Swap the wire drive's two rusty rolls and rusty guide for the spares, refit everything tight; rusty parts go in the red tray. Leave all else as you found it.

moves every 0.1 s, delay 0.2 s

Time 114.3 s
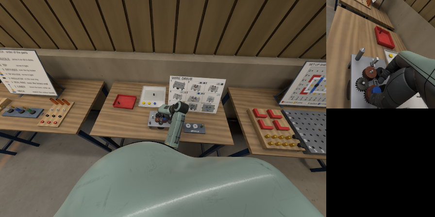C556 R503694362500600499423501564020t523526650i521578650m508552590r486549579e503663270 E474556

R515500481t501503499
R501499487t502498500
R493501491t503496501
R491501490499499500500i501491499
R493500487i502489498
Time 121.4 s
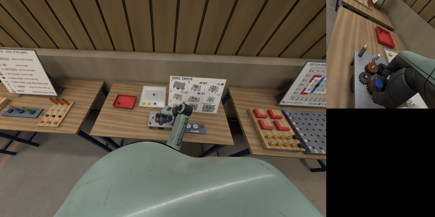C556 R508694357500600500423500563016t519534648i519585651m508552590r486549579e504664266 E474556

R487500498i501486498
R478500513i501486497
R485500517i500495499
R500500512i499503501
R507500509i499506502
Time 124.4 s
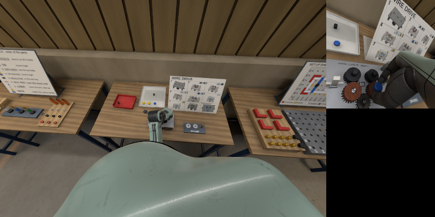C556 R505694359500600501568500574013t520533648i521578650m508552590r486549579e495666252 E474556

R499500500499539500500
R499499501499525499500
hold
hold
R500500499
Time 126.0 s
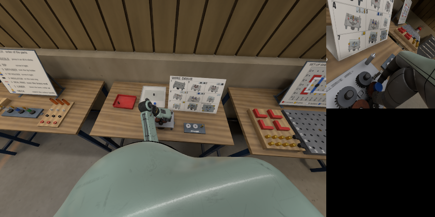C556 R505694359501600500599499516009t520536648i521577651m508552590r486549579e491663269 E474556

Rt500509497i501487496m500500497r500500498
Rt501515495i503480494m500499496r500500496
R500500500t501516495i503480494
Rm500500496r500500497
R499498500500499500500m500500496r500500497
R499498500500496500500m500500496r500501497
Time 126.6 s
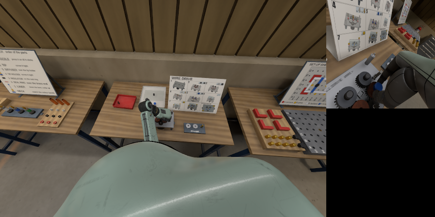C556 R505694359500600500599500516006t520538648i521574650m508551586r486549576e491663269 E474556

R500497500500493500500m500500496r500501497
R500496500500487500500m500500496r500501497
R499497500500480501500
R500498500500472501500m500500497r500501497
R500497500501466500500
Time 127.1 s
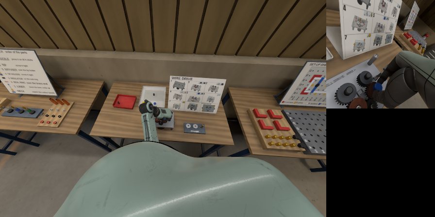C556 R505694358500600499595500532006t520538648i521575650m508552580r486550571e492664266 E474556

R499497500501463500500t502516495m500501498r500501498
R500498500501464500500
R500498500501466501500m500502499r500501499
R499497500501467501500
R499498500501468500500
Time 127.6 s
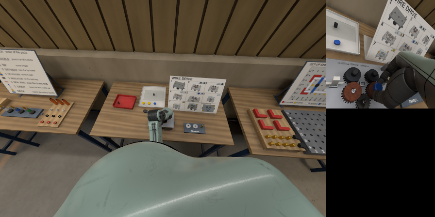C556 R505694359501600499557501582007t520538648i521574650m508553577r486551568e495666252 E474556

R500498500501468500500
R500497500501468501500
R499498500500469501500
R499498500500468501500
R500498500500467501500
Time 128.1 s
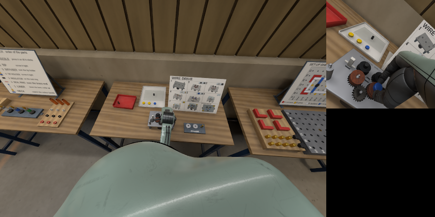C556 R505694359500600500499500600007t519537648i521574650m508554576r486552567e496666249 E474556

R500498500500466500500
R499498499500464500500
R499498499500462500500
R500499500499462500500
R500500500498463500500
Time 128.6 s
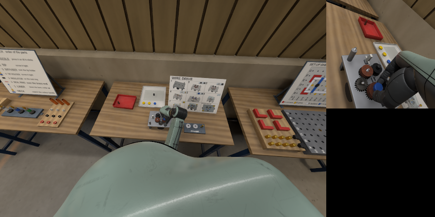C556 R505693359500600501438500578007t519537648i521574650m508554576r486552567e500665260 E474556

R500500500499467500500
R500500500499473501500
R500500500499483500500
R500499500499493500500
hold
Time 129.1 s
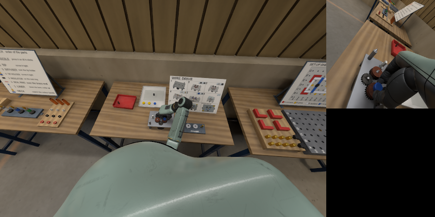C556 R505693359500600501404500527007t519537648i521574650m508554576r486552567e507660278 E474556

hold
hold
R500495500500502500500
R500488500500504500500
R500480501500508500500
R499476506500510500500
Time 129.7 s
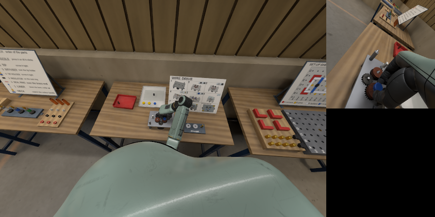C556 R505692359500600500404500527007t519537648i521574650m508554576r486552567e507660279 E474556

R496479521500506500500
R493487537
R492498547500504500500
R492508549500509500500
R491514547500512500500
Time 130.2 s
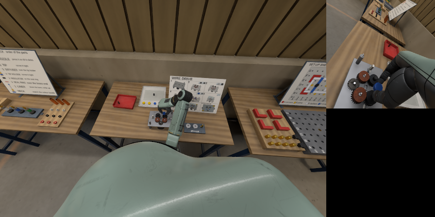C556 R503682369500600500407500537007t519537648i521574650m508554576r486552567e509657287 E474556

R492517545501512500500
R492521544502512500500
R492525543502512500500
R493528541502512499500
R494531539502512499500t504517495i503483494
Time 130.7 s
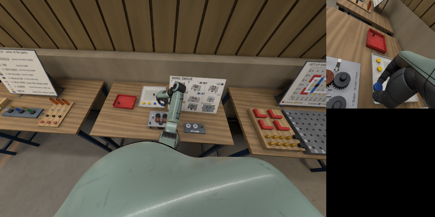C556 R499690394500600499416500555007t519537648i521574650m508554576r486552567e508650301 E474556

R494535533502512500500
R495537526502511500500
R497533515502508499500
R499526505502504499500
R500519500502502500500
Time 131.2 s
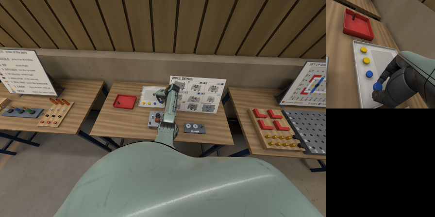C556 R496707414499600498430501572007t521537648i521573650m508554576r486552567e507642312 E474556

R500513499
R501507499
hold
R500501500
hold
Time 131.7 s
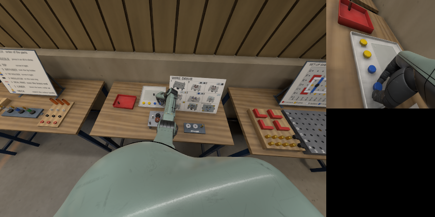C556 R495717415500600500433500574007t521537648i521573650m508554576r486552567e506641313 E474556

Rt501513496i502488496
Rt500504499i500496499
R500500500500501500500t500499500i500501500
R500500500500502500500
R500500500500502500500i500501500
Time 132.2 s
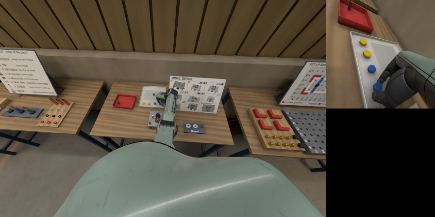C556 R495717415500600500433500575009t521536648i521574650m508554576r486552567e506641313 E474556

Rt500499500i500501500
R500500500500501499500t500497500i499503500
Rt500496500i499504500
R500500500500501500500t500498500
Rt501500500
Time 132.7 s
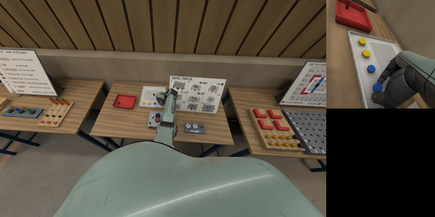C556 R496717415500600500435500576013t520533648i521577650m508554576r486552567e506642312 E474556

Rt500502500
R499498500t501500500i500503500m500500501r500499501
R499492500t499495500i499506500m500498504r500498506
R500485499500501500500t499492500i499508500m500496507r501497508
R500479496500507500500m500500506r500498508
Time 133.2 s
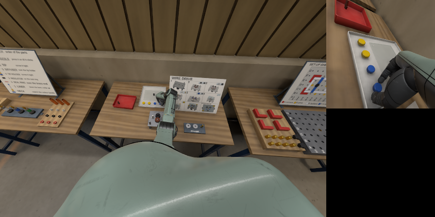C556 R495716415500600500436500577016t521532648i520581650m508554577r486551568e506642311 E474556

R499475493499514500500m500500508r500499506
R498474490499518500500m500500504r500500504
R498475485500521500500m500499504
R498477480500523500500m500501502
R497477475500524500500m500501502r500500501
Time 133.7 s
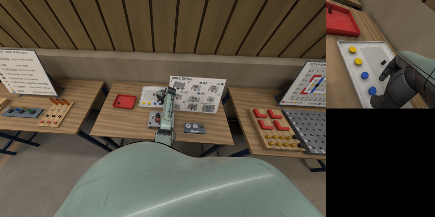C556 R495703411500600500455500589026t520525648i519588650m508551587r487549579e503649303 E474556

R497477471499526500500m500501502
R497479469499527500500
R496481468499527499500
R496483467499528499500
R497484467499528500500
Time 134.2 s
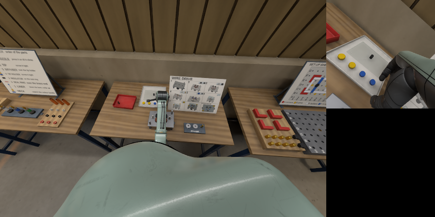C556 R493690395500600501507499600026t520525648i519588650m508552590r487549580e496660282 E474556

R497486466499527500500
R496488465499527499500
R496490464499527499500
R496493463499527500500
R496500463498528500500
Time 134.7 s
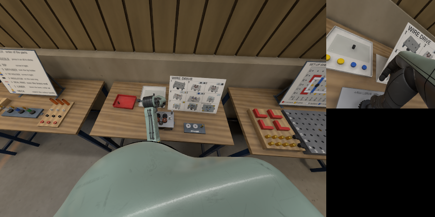C556 R492683378500600502552499586026t520525648i519588650m508552590r487549580e492663273 E474556

R496507466498527500500
R497513476498522499500
R499517487498517499500
R499512495498510500500
R500504499499503500500
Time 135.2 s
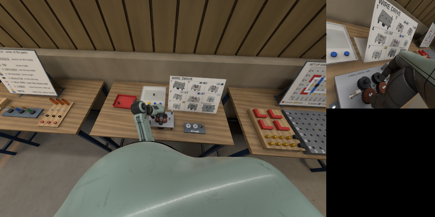C556 R490685361500600501585499553026t520525648i519588650m508552590r487549580e490664266 E474556

hold
R500500500
R499501500
R499508500501500499500
R499515500501500497500
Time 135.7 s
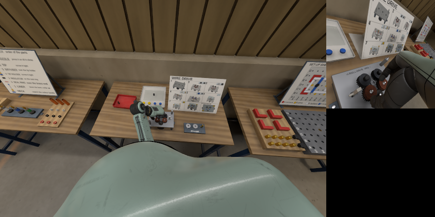C556 R490687360500600500588500548026t520525648i519588650m508552590r487549580e489664266 E474556

R499519499501500497500
R499520499501500498500
R500517500
R500513500501500500500
hold
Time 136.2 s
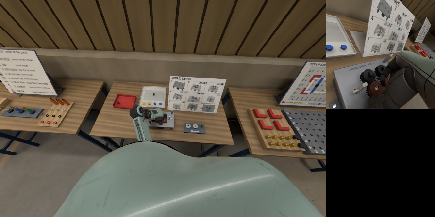C556 R490696360504600502588496548026t520525648i519588650m508552590r487549580e490664263 E474556

R500502500
R500500500
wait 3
R501499500
hold
hold
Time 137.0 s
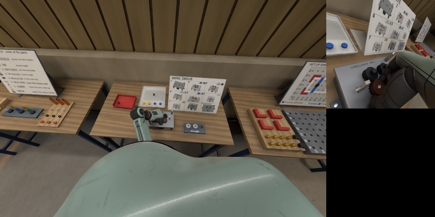C556 R490699360504600502588495548026t520525648i519588650m508552590r487549580e490665262 E474556

hold
Rt500503500i500496500
Rt500504500i501494500
Rt500504500
Rt500503500i500497500
Rt500502500i500495499
Rt500510498i501487497m500500497r500500497
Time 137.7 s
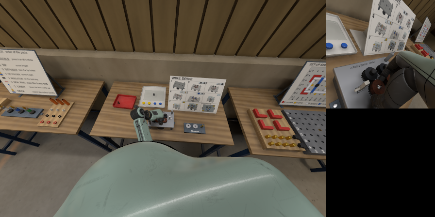C556 R490698360504600502588495548021t520528649i520584650m508552590r487549580e490665262 E474556

Rt501518496i503480495m500499496r500500496
Rt501521495i503478494
Rt502521495i504478494m500500496r500500497
Rm500500496r500500497
Rm500500496r500500497
Rm500500496r500501497
Rm500500496r500501497
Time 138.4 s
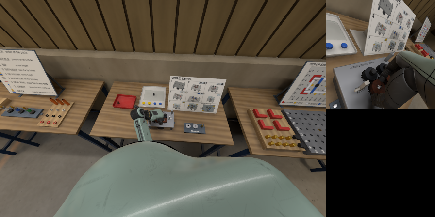C556 R490698360504600502588495548018t520529648i521582650m508552583r487549574e490665262 E474556

R499496500
R499490500i502478494m500501497r500501497
R500486500
R500484500
R500481500t502521494m500501499r500501498
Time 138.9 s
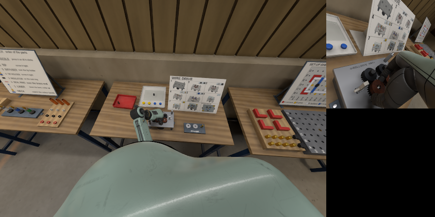C556 R490696360504600502588495548018t520530649i520582650m508552577r487550569e490665262 E474556

R500475500
R491473507500496500500
R476477518499489500500
R464485526499485500500
R459492530499484500500
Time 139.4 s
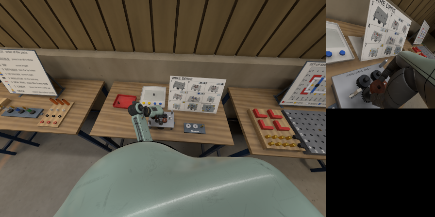C556 R488685361504600503587495550019t520530648i520582650m508554576r487551567e489664266 E474556

R458497531499484500500
R458500531500484501500
R458501530500483502500
R458502530500483502500
R457504531500484501500
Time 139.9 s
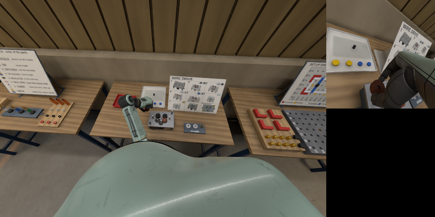C556 R465681379503600501566497575019t520530648i520582650m508554576r487551567e479658282 E474556

R457506531500484501500
R458506531500484501500
R458507530500484502500
R458508530501483502500
R459509531501483502500
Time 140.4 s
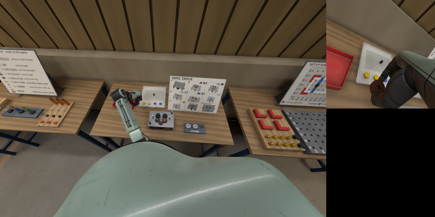C556 R444683394503600500543498590019t520530648i520582650m508554576r487551567e472652292 E474556

R460510530501484502500
R461511528501485501500
R464512525500486501500
R470511522500488502500
R475512519501490502500
